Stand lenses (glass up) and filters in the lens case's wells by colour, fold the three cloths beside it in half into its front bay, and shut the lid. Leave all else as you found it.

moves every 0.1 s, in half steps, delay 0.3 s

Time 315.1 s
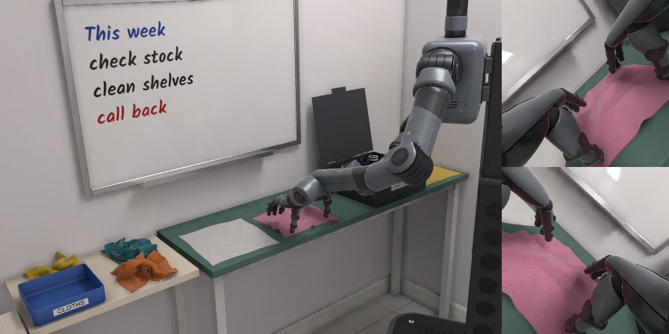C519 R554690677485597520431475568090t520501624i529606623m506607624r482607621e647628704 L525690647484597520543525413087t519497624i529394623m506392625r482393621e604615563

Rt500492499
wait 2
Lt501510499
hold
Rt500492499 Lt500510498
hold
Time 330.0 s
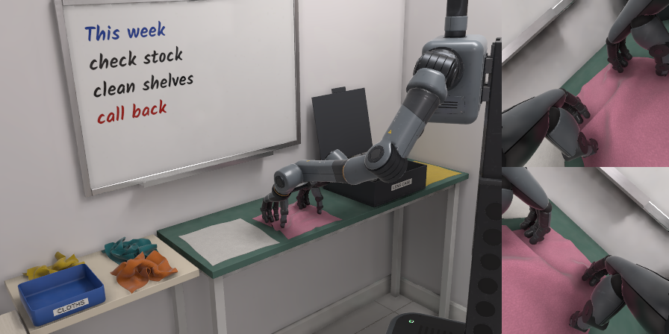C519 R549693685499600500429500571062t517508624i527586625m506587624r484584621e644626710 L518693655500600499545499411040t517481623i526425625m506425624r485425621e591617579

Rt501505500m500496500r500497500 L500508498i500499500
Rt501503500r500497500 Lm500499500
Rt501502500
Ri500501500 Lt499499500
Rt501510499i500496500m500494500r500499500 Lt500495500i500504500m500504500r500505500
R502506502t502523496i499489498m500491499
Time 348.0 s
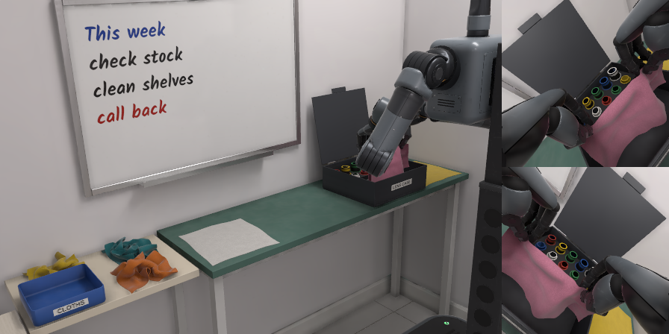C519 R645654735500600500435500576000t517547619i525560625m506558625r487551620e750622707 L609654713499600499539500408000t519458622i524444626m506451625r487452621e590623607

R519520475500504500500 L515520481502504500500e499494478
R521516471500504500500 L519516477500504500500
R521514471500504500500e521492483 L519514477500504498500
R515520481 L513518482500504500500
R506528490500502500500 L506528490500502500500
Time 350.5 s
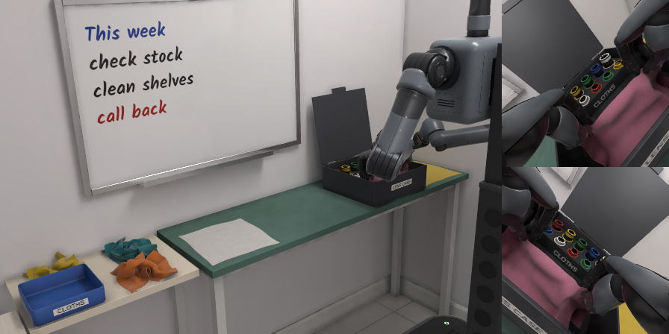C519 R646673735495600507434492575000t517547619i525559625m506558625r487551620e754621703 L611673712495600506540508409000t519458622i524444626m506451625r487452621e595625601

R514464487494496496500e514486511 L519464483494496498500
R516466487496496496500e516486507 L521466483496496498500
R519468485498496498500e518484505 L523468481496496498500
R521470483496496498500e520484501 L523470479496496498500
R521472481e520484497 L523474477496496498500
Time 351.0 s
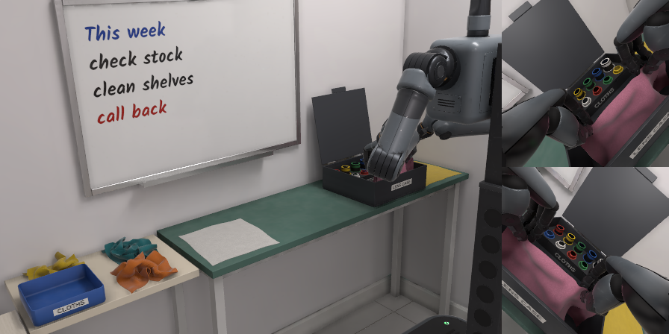C519 R650664732498600502431497572000t517547619i525559625m506558625r487551620e758617706 L615664708497600502544503410000t519458622i524444626m506451625r487452621e597625600

R521482481498498498500e520486493 L523484477
R519492481e518488491 L521492479
R515496485 L517496485
R510498488 L510498488
R506500494
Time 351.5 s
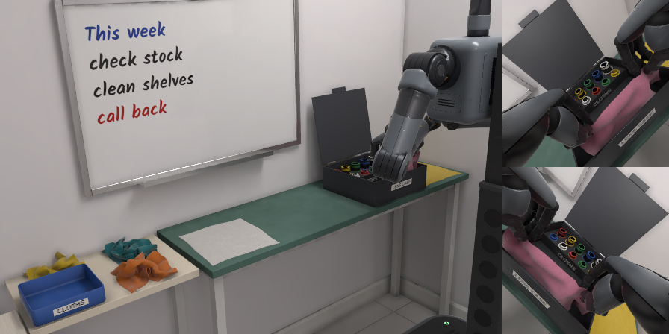C519 R656657726500600500429500570000t517547619i525559625m506558625r487551620e764613704 L622658701499600500546501411000t519458622i524444626m506451625r487452621e600626597

L502500498
R500500500
hold
hold
hold
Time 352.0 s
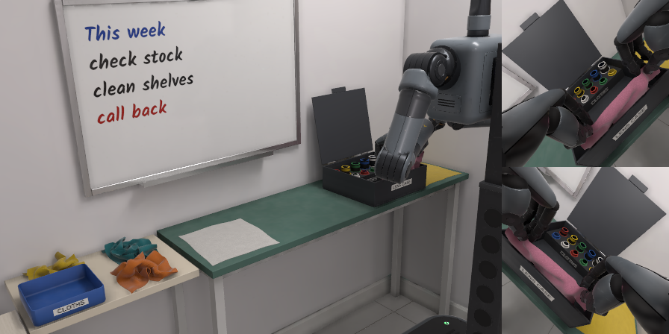C519 R658657725500600500429500570000t517547619i525559625m506558625r487551620e765612703 L623658700499600500546500411000t519458622i524444626m506451625r487452621e601626596

hold
R500504500 L500504502
R498508500 L500510502
R498512500 L498514500
R498516502 L498516500
R496520502 L494520502500500498500
R490522504 L492522504
R484518505 L484520503
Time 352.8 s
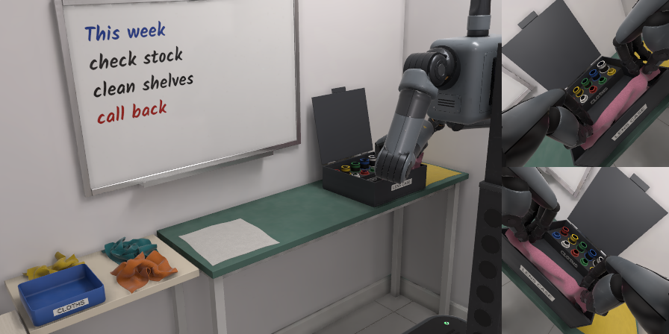C519 R657660725500600500429500570000t517547619i525559625m506558625r487551620e765612703 L623660700499600500546500411000t519458622i524444626m506451625r487452621e601626596

R480514505 L480514505
R478512509 L478512509
R480510513502500502500 L480510513
R481510517 L481508517502500502500
R481508517 L481508517
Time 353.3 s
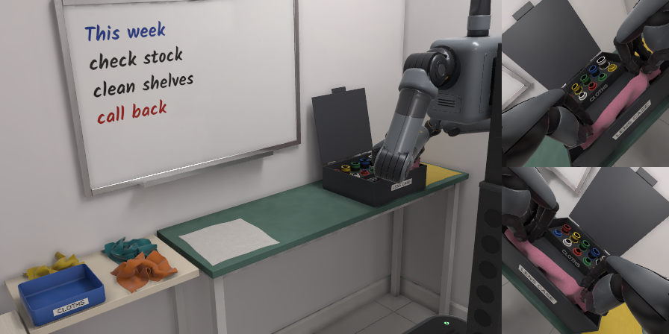C519 R653665727500600500429500570000t517547619i525559625m506558625r487551620e761616703 L619665702500600500546500411000t519458622i524444626m506451625r487452621e599625596

R483510517502500502500 L483510517502500502500
R483512517504500502500 L483512517504500502500
R487514516504500502500 L485514517504500502500e490500510
R489516516504500504500 L487516516504500504500
R489516516504500504500 L489518516504500504500
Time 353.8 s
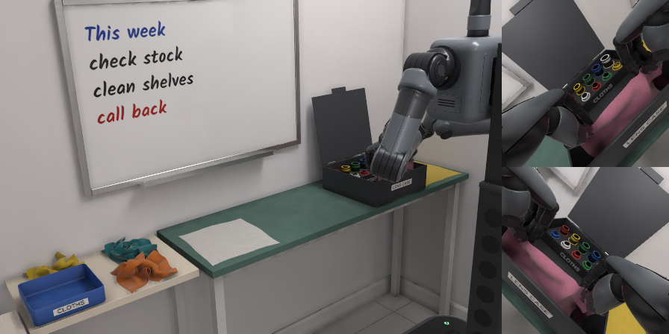C519 R649667731498600502429498570000t517547619i525559625m506558625r487551620e756619705 L614668706498600501546502411000t519458622i524444626m506451625r487452621e598625598

R489516516506500504500 L491518516506500502500
R487518516506500504500 L489516516506500504500
R489518516506500504500 L487518516506500504500
R489518516506500504500 L489518516506500504500
R489520514506500504500 L489518514506500504500
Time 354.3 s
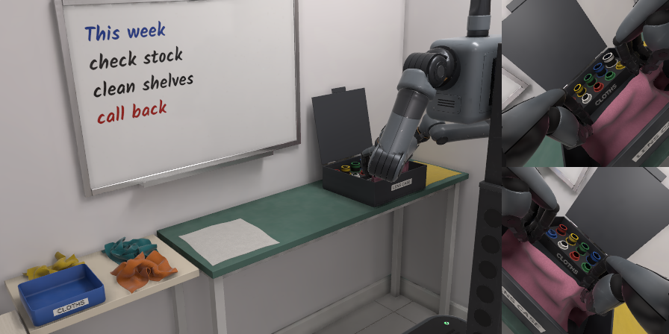C519 R645672735495600506429492570000t517547619i525559625m506558625r487551620e754620705 L611672710495600505546507412000t519458622i524444626m506451625r487452621e597626601

R489520514506500504500e492502504 L491520514506500504500
R491520514506500504500e492502504 L491520514506500504500
R491520516506500504500 L491520514506500504500
R491518514506500504500 L490520512506500504500
R494512508504500504500 L494512508
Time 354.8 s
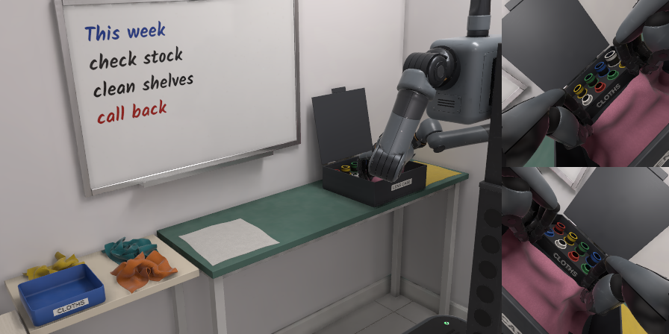C519 R642677740491599512429486569000t517547619i525559625m506558625r487551620e752621706 L608678715491599511546514412000t519458622i524444626m506451625r487452621e598626602

hold
L500498500502500500500
hold
hold
L500502500
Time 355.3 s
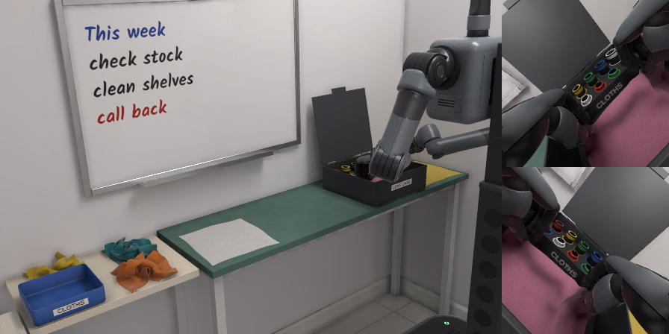C519 R640680742489598514430482569000t517547619i525559625m506558625r487551620e751622705 L606680717489599513546517413000t519458622i524444626m506451625r487452621e598627603

R500502502502500500500 L498504502
R498506504 L496508504502500502500
R496510506502500502500 L496508506
R496510506504500502500 L498510504504500502500
R498510504504500502500 L496510504504500504500
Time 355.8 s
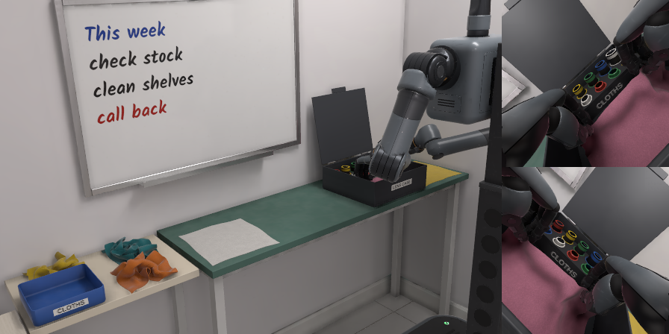C519 R640681743489598515430481569000t517547619i525559625m506558625r487551620e750623704 L606682717488598514546518413000t519458622i524444626m506451625r487452621e599627603

R498508504 L496510504
R496508506502500502500 L496508506504500502500
R496508506504500504500 L496508506504500502500
R496510506 L496510504504500502500
R498510504504500502500 L496510504
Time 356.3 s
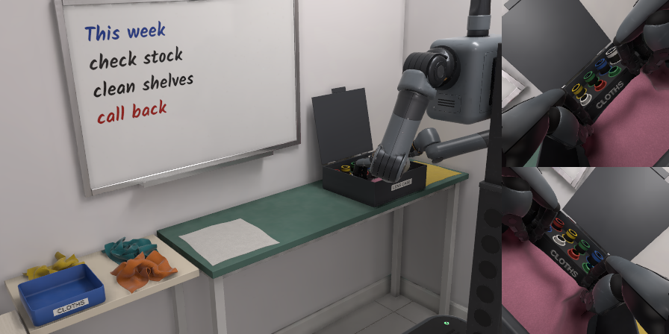C519 R639683744487598518430478568000t517547619i525559625m506558625r487551620e749624703 L605684719486598517545522413000t519458622i524444626m506451625r487452621e599627604

R496508506504500502500 L496510504502500502500
R496508504504500502500 L498508506504500502500
R496508504 L498508506504502502500
R498510504502500502500 L496508504e494500504
R498506504 L496506502502500502500e494500504
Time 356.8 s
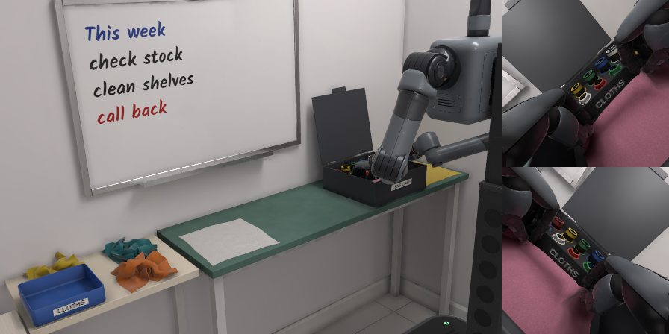C519 R638685746485597521431474567000t517547619i525559625m506558625r487551620e748625702 L604686720484597520545525414000t519458622i524444626m506451625r487452621e600628605

hold
hold
hold
Rt504521489i498479491m500489494r500501501 Lt503472485i498523489m500511493r500499500
Rt502506497i499490496m500497497r499508501 Lt500488494i499510495m500500497r499491501
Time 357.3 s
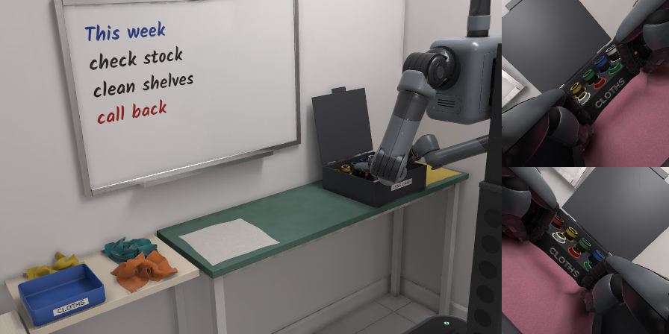C519 R638687746484596522431473567000t517547619i525559625m506558625r487551620e747625701 L603687721483596521544527414000t519458622i524444626m506451625r487452621e600628605

Rt501486503i500504499m500507499r499514501 Lt498509501i501491500m500490499r499484501
Rt500477504i501510499m500511499r498517500 Lt498518502i501486499m500485500r498482501
Rt500475504i501512500m500512500r499511500 Lt497522502i501486499m500485499r499489499
Rt499484502i501509500m500507500r499507499 Lt499515501i501491499m500486500r499492499
Rt500495500i500503500 Lt500505500i500498500m500493500
Rr500501500
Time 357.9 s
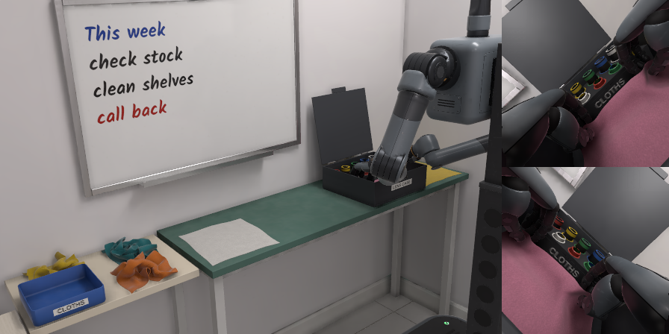C519 R638687746484596522431473567022t517529623i525567624m506567624r486567621e747625701 L603687721483596521544527414020t517471623i525433625m506437624r486434622e600628605

Rt500501500
hold
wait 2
R498494500 L502494502m500499501
R498486498 L502486500498500498500
R500478498 L502476500
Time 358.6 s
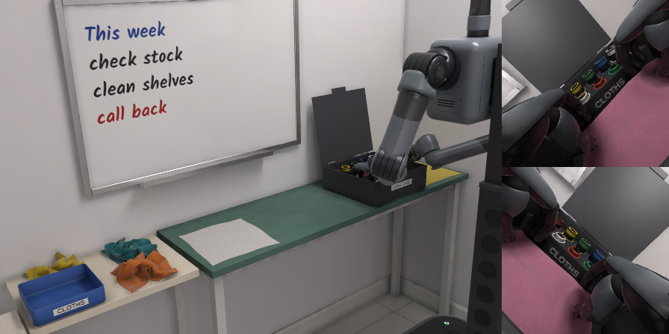C519 R638687746484596522431473567030t517523623i526570624m506570624r485570621e747625701 L603687721483596521544527414030t517476623i526431625m506431624r485430621e600628605

R502470498 L500470498
R500462500496502498500 L498462498496500498500
R498456500494502496500 L496456498494498496500m500501499
R494454500492500494500e501490530 L496452500492498494500
R492454500490500492500e497490536 L494454500490500494500
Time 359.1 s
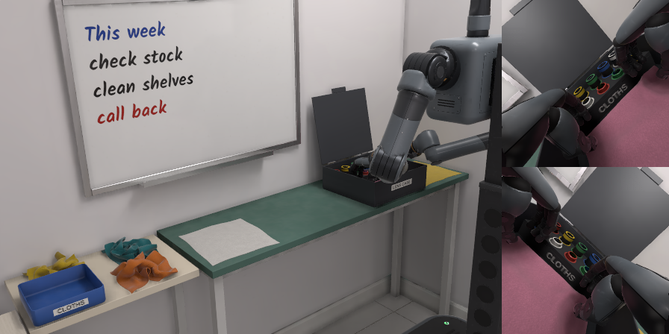C519 R638679746485597520431475568030t517523623i526570624m506570624r485570621e749624703 L603679721485597519545524414030t517476623i526431625m506430625r485430621e598627604

R492452500490500492500 L492454500490500494500
R492454500490500492500 L492454500488500494500
R494460498490498494500 L494458500490500494500e477492515
R494466498492498494500 L496466500492500494500
R496474500494500496500 L496476500494500496500
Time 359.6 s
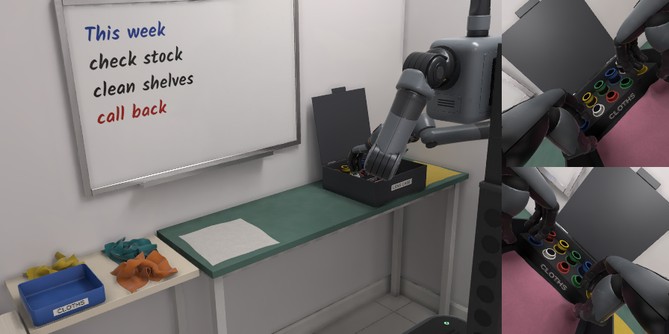C519 R636667745491599512430486570030t517523623i526570624m506570624r485570621e747622710 L602667720491599510546513412029t517476623i526431625m506431624r485430621e594626606

R496482502496500498500 L498482500496500496500
R498492500498500498500 L498490500
R500496500
L500500500
hold
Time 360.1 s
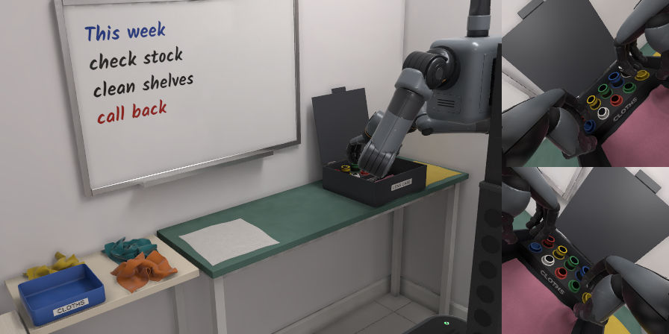C519 R635662745494600508429491570030t517523623i526570624m506570624r485570621e745622714 L601662720495600507547508412029t517476623i526431625m506431624r485430621e591624609

Rt498491500i499493500m500493500r501494500
Rt498489500i499485496m500486494r501486495
Ri499485496m500486494r501486495
Ri499486495m500486493r501486494
Ri499486493m500488492r501487493
Ri499487493m500488492r501488493
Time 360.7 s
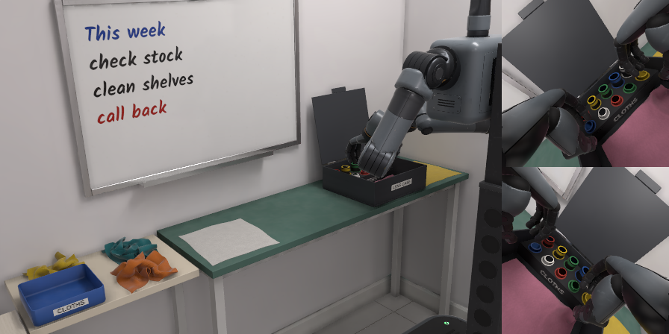C519 R635662745494600508429490570028t515516623i525560622m506560621r486560619e745622714 L601662720495600507547508412029t517476623i526431625m506431624r485430621e591624609

Ri499487492m500489491r501488492
Ri499489491m500490490r501489491
Ri499492493m500490490r501490491
Ri500495494m500491489r501490490
Ri500497495m500492489r501491490
